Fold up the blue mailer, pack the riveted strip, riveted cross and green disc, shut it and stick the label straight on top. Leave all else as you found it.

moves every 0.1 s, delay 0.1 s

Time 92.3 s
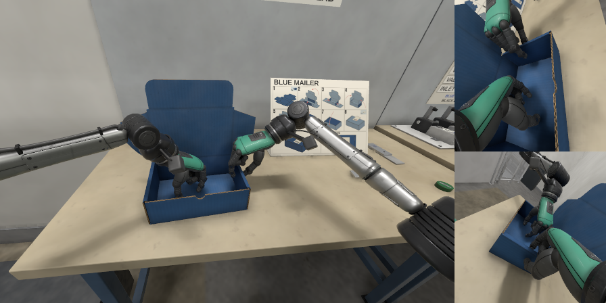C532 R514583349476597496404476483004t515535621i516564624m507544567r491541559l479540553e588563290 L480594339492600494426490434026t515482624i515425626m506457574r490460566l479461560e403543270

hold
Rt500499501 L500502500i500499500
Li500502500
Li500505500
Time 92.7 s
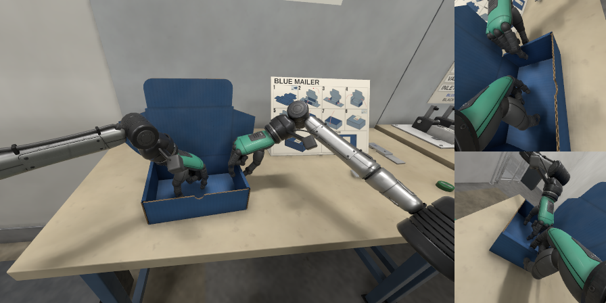C533 R514583349477597496404476483005t516534621i516564624m507544567r491541559l479540553e588563290 L480594339493600495426491434033t515482624i514411626m506457574r490460566l479461560e403543269

Rt500499500 L500500500500500500500i500508500
Rt500496501i500501500m500500501r500500502l500500501 Li501510499
R500501500t499493502i499503501m500500502r500498503l500500503 Li501510499
Rt499492502i499504501m500501503r500498503 Li500506499
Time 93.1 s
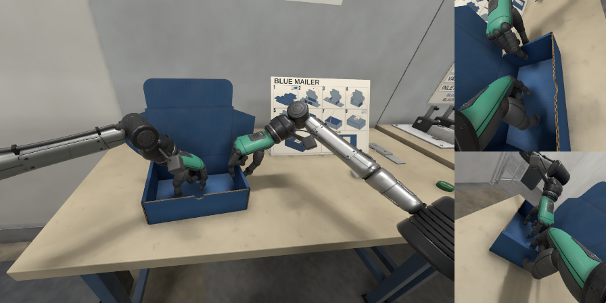C533 R514584349477597496404476483007t516532622i516564624m507544567r491541560l479540554e588563289 L480594339493600495426491433028t515482624i515420626m506457574r490460566l479461560e403543269

Ri499504501m499501504r500498503l500500503 L500500500
Rt500496501m500500502r500500502 Lt500504500i500498500
Rt501492501i500507500m500500502r500500502l500500502 Lt500509500i500492501
R499501499500500498500t501487500i500512500m500500502 Lt500510500i500491501
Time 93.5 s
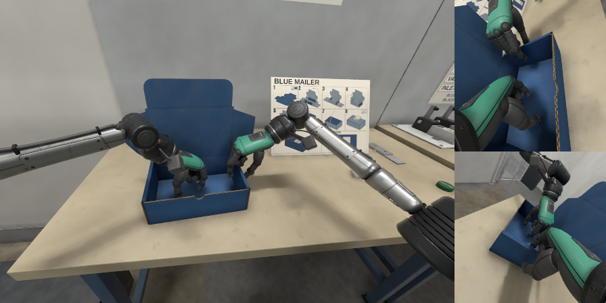C533 R514584349477597496404476483017t515525624i515569625m506545571r491539563l479540557e588563289 L480594339493600495426491433029t515483625i515423625m506457574r490460566l479461560e403543269

R498493499501500493500t500484500i500515500m500500503r500500502
R496482499502500487500i500511500m499500504l500499501
R495475499503504486500m500499503r499501502 L499502499498499501500
R495475499502509487500m500499501 L498505497496499503500
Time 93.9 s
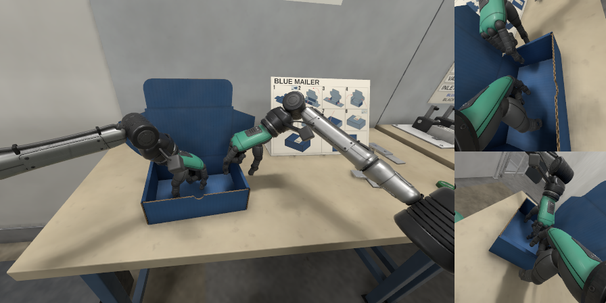C533 R513579349488599497402488483040t515509624i515584625m506544574r491539565l478540559e586560291 L480594339493600495426491433041t515492625i515415626m506457574r490460566l479461560e403543269

R498479498501512491500 L498501497496498503500i500500499
R502481497500514495500 L498496498498498502500
R505484496499516498500 L498481499499498501500i501503500
R507483494499516499500 L499464499
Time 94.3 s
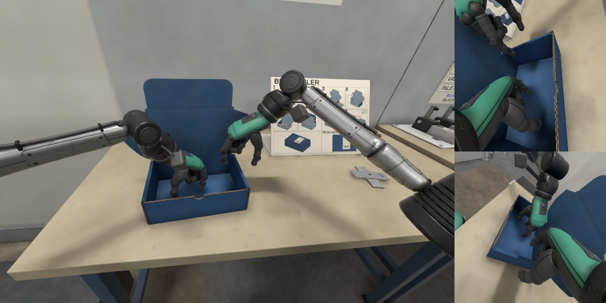C533 R513571348499600499400499501042t515508624i515585625m506544574r490540566l478539559e586554292 L479593338490599491428487432042t515492625i515414625m506457574r490460566l479461560e404542269

R508484493499516500500 L498451497500498500500
R509484493499517501500 L494446496501496499500e496477495
R509484494498517501500e516492492 L484448491502492497500e485478486
R508484494498517501500 L472453485503487495500e474482475
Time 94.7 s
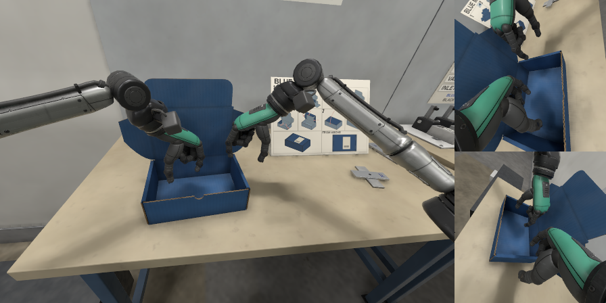C533 R517565345499600498403500524042t515508624i515585625m506544574r490540566l478539559e592552290 L478573337492599492431488429042t515492625i515415625m506457574r490460566l479461560e403535268

R507484494498516500500 L462460480504482492500
R507485493499516500500 L457464477505479491500
R506489495499511500500 L468477482504484494500
L485490491
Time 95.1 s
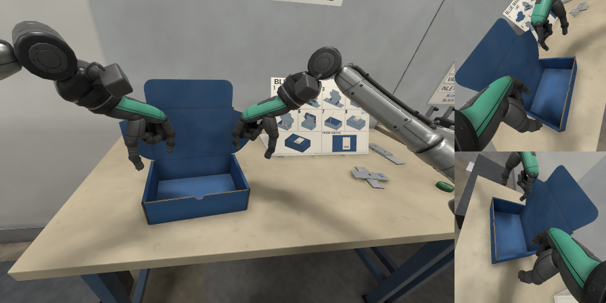C533 R520559343498600496411500546042t515508624i515585625m506543574r490540566l478539559e598549287 L463558330504600498450500413042t515492625i515415625m506457574r490460566l479461560e390531256

hold
R501501502500500500500 L501501502499500500500
hold
B500499500
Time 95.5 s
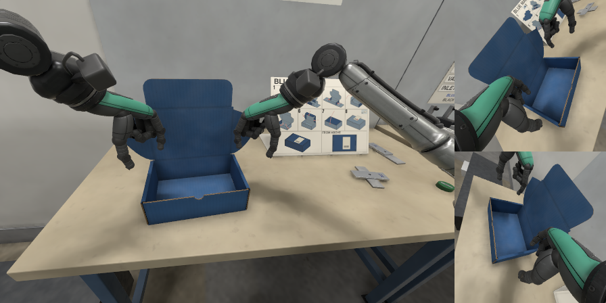C533 R520558343498600495412500547042t515508624i515585625m506543574r490540566l478539559e598548286 L462556329505600498453501412042t515492625i515415625m506457574r490460566l479461560e387531251

L500500499 B501494500
B502485499
B504475498
B505465497
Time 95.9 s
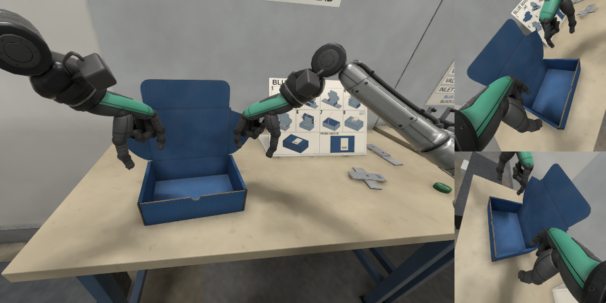C533 R520558343498600496412500547042t515508624i515585625m506543574r490540566l478539559e598548286 L462557329505600498453501412042t515492625i515415625m506457574r490460566l479461560e387531252

B506457497
B507450497
B508443497
B509437496
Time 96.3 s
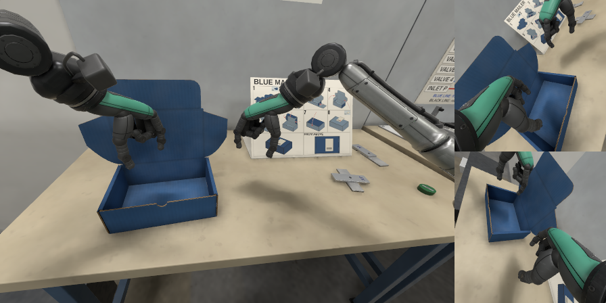C533 R520558343498600496412500547042t515508624i515585625m506543574r490540566l478539559e596548286 L462557329505600498453501412042t515492625i515415625m506457574r490460566l479461560e385531251

B510432496
B511429495
B511426495
B511425495
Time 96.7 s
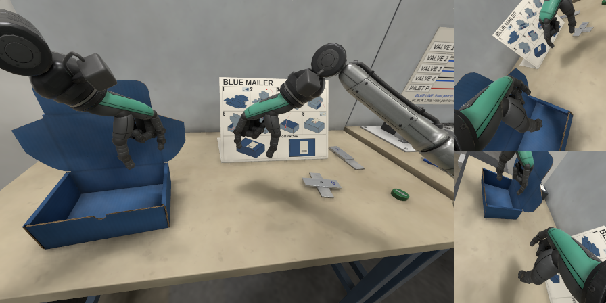C533 R520558343498600495412500547042t515508624i515585625m506543574r490540566l478539559e595548285 L462557329505600498453501412042t515492625i515415625m506457574r490460566l479461560e384531250

R500500499 B510425496
B510427496
B510430495
B510434495
